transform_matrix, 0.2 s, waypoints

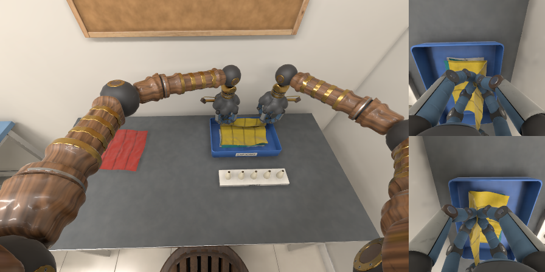R 762 -324 948, 9 0 -100, -71 70 -6, 4, tips 0 -13 177, 12 1 177, 2 10 176, -11 -3 176. L 759 -103 947, 9 1 -100, 69 72 6, 0, tips 0 4 178, 13 -1 177, -1 -13 177, -13 0 178. Base. Head 0 52. Camera 114 -3 1641, 61 0 -79, 0 -100 0
right matrix: -0.696 -0.713 0.087 0.762 -0.715 0.699 0.004 -0.324 -0.064 -0.059 -0.996 0.948; gripper: 0.004; thumb: 0.000 -0.013 0.177; index: 0.012 0.001 0.177; middle: 0.002 0.010 0.176; ring: -0.011 -0.003 0.176
left matrix: -0.716 0.693 0.085 0.759 0.696 0.718 0.006 -0.103 -0.057 0.063 -0.996 0.947; gripper: 0.000; thumb: 0.000 0.004 0.178; index: 0.013 -0.001 0.177; middle: -0.001 -0.013 0.177; ring: -0.013 0.000 0.178
base: 0.000 0.000 0.000
head: 0.002 0.909

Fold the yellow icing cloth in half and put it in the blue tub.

right matrix: -0.693 -0.710 0.126 0.745 -0.716 0.699 0.004 -0.325 -0.091 -0.087 -0.992 0.936; gripper: 0.000; thumb: 0.000 0.002 0.167; index: -0.013 0.000 0.160; middle: 0.000 -0.012 0.161; ring: 0.011 0.000 0.160
left matrix: -0.713 0.690 0.123 0.742 0.695 0.719 -0.002 -0.104 -0.089 0.084 -0.992 0.933; thumb: 0.000 -0.015 0.165; index: -0.013 0.000 0.160; middle: 0.000 0.012 0.160; ring: 0.015 0.000 0.159
